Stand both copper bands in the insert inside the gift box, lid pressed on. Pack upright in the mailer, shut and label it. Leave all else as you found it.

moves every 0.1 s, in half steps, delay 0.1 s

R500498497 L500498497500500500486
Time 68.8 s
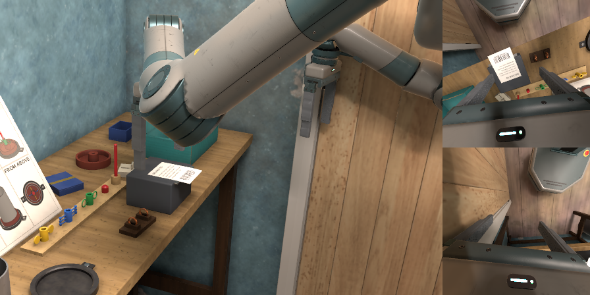C522 R569610577500600500448500415128e645571553 L474610514500600500448500415128e491552431

R486496486504502504500e497498506 L493496490503504500500
R462494471507504510500e497494514 L477494480509512503479
R432490447516508518500e493490521 L457490464514522503500
R403488427520510525500e477502506 L437488450521532504486
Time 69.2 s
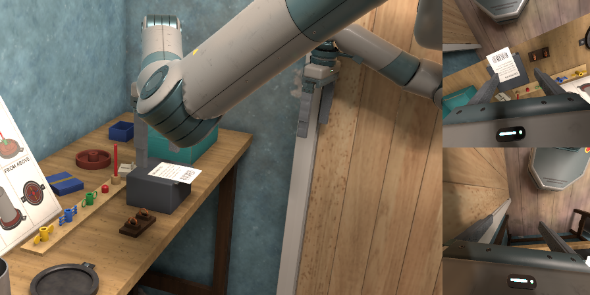C522 R565610575497600502447500415128e645571554 L472610513499600502445501416099e490552429

R385486412523514531500e457520475 L424486440524538504500
R375484405524514535500 L420484436527542507485
R373482404524514535500 L420482436527542507500
R373482404526514537500 L420482436527542507500
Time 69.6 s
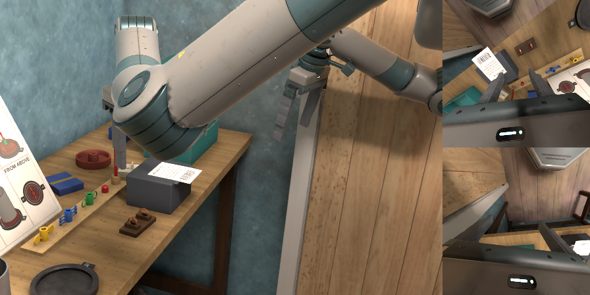C522 R548608562483597515440502420128e640572552 L461608504498599515429509430070e485550414

R375480405527514535500 L420482436527542507500
R375480405527514535500 L422480437527542507500
R386480413524512532500 L429482441526538505500
R403482427520510528500 L440484450521532504500
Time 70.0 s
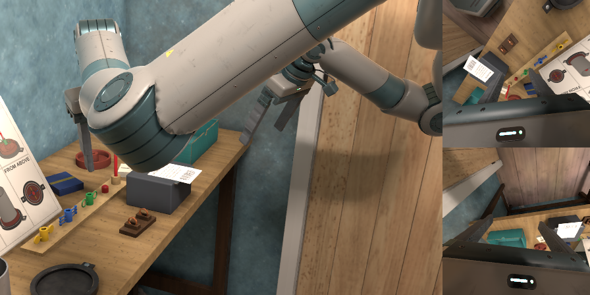C522 R528606547467589531434502425128e629579538 L449605494500596529415515450070e481547398

R433486448514508520500 L459488465514522503500
L477492480509512503500
R486496489
hold
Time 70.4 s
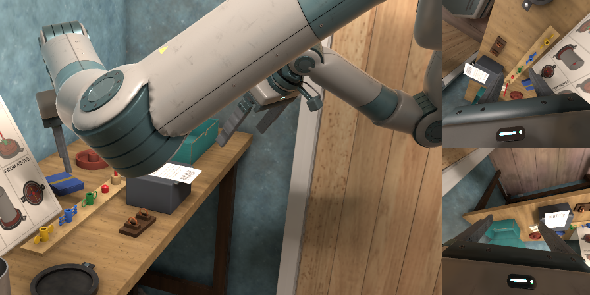C522 R518604539460583539431501428128e621582527 L442604488503593537409518462070e480544389

hold
hold
L503498500
hold
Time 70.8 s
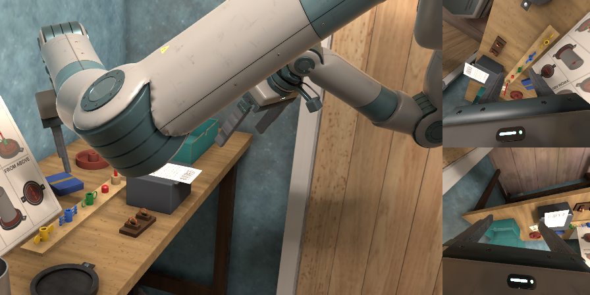C522 R517604539460583539431500428128e621582526 L442604488503593537409518462070e480544388

R504498501
R507498501 L506496503
hold
hold
hold
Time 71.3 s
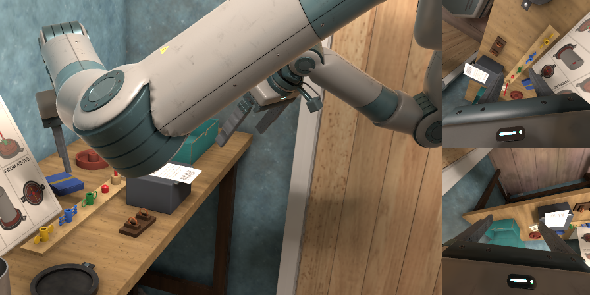C522 R518604539460583539431500428128e621582526 L442604488503593537409518462070e480544388

hold
B501500499
B507499494
L503498500 B517497485
B529495474
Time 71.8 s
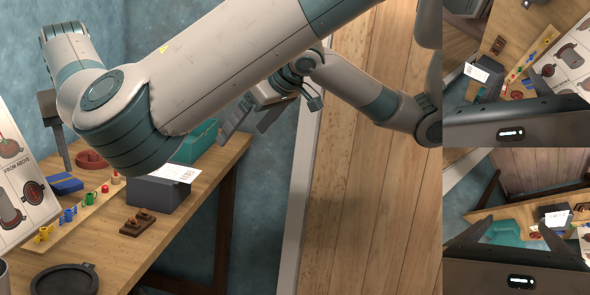C522 R518604540460583539430500428128e621582527 L442603490503593537409518463070e479544390

B539494465
B547492458
B552491454
B554490451
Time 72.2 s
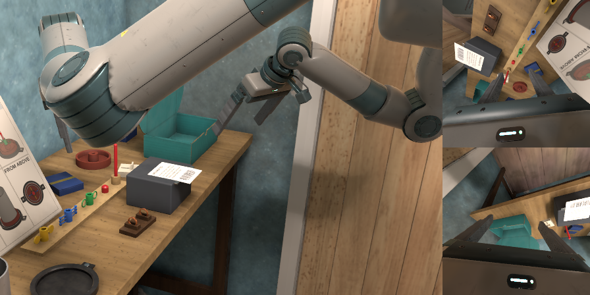C522 R516604558464583543424500435128e618582536 L435604516506593536406518471070e463544413

B553490451
B550490454
B544492459
B536494467
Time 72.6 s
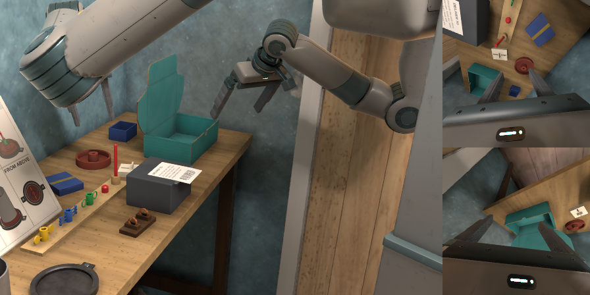C522 R516604586470583547416500446128e614582549 L431604555511593535403518485070e444544448

B526496476
B515497486
R503496495502500501500
hold
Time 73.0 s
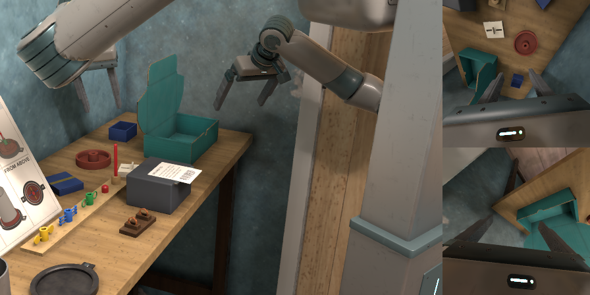C522 R518604601474583549412500453128e614582556 L431604576514593534402518492070e436544468

hold
hold
hold
R500500504
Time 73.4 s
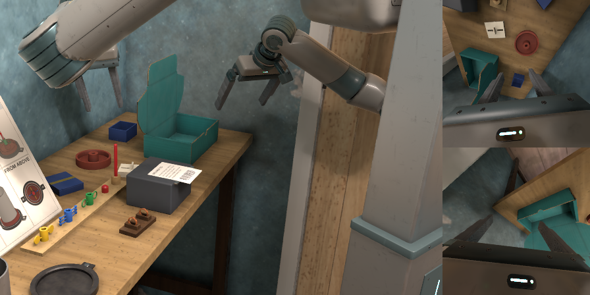C522 R519604600474582550412500453128e614582556 L431603575514593534402517492070e436544469

hold
hold
hold
hold
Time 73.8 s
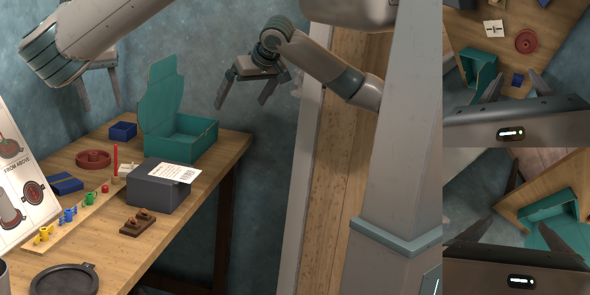C522 R519604600474583550412500453128e613582556 L431604576514593534402518492070e436544469

hold
hold
hold
L505508518503506504500
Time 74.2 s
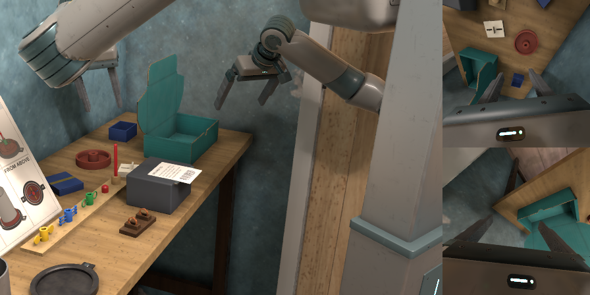C522 R519604600474583550412500453128e613582556 L431604576514593534402518492070e436544469

L506518541504512506500
L511534572506522510500
L511544595509528513500
L513552609510532516500
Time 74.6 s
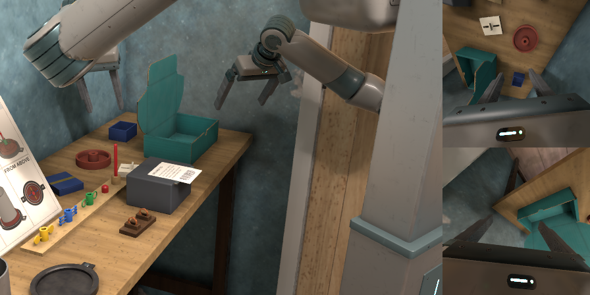C522 R519604600474583550412500453128e614582556 L431606581514593535401516498070e437545474

L515556614511534519500
L515556614511534519500
L515556610511534519500
L512552589508526515500
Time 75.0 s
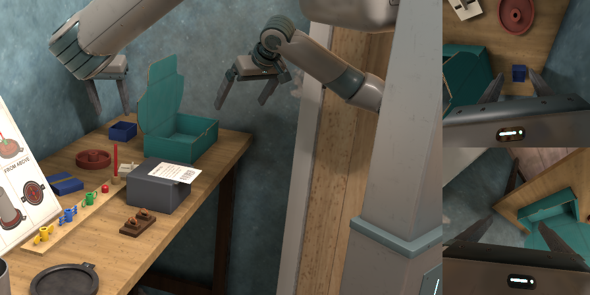C522 R519604600474583550412500453128e613582556 L433615598513592537402507516070e443545490

L511548563
L507532535504508506500
L504518515
hold
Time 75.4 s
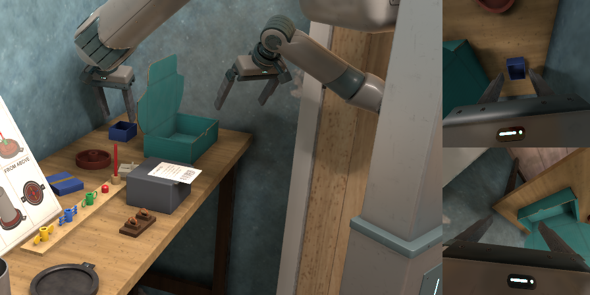C522 R519604600474583550412500453128e614582556 L435623610512592539404501528070e450544504

hold
L503498499
hold
L504500502
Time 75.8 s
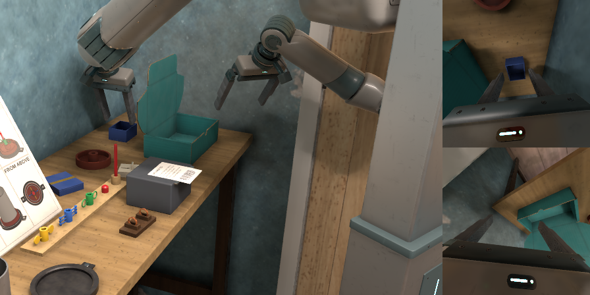C522 R519604600474583550412500453128e614582556 L435624611511591539404500528070e450544504

L505522507
L508544515
L510556521
L508552520500498500500
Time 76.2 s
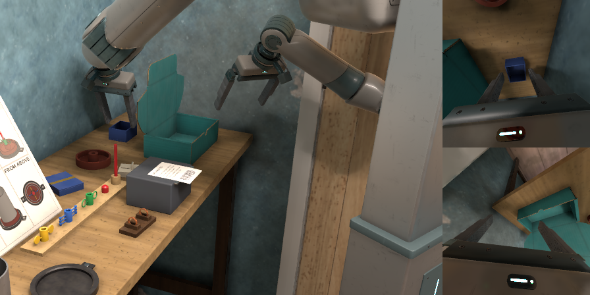C522 R519604600474583550412500453128e614582556 L435628613511591539404500528070e452545507

L506534514
hold
hold
L502500496
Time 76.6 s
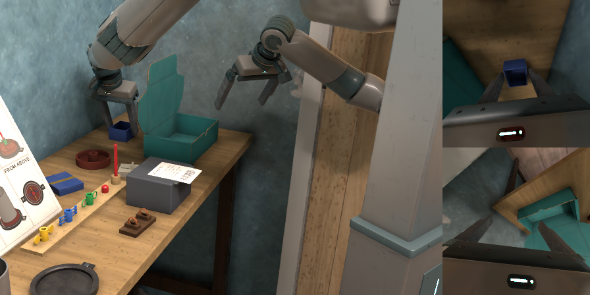C522 R519604601474583550412500453128e614582556 L436634615511591539404500528070e457544513

hold
L502498496500500500497
hold
L502496496500500500497
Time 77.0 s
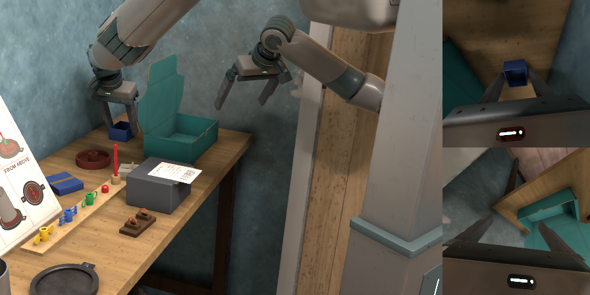C522 R519604600474583550412500453128e614582556 L436634615511591539404500528067e458544513

hold
L502498496500500500497
hold
L503498499500500500497
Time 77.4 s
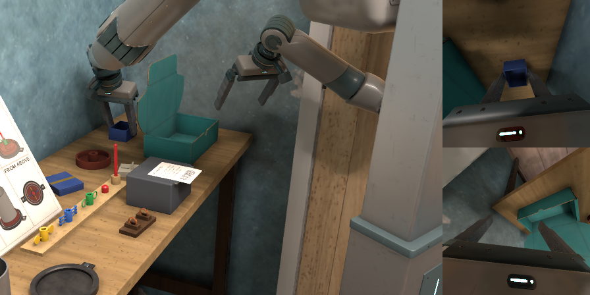C522 R519604600474583550412500453128e614582556 L436634615511591539404500528061e457544513

hold
L501496498500500500497
hold
L502496496500500500497
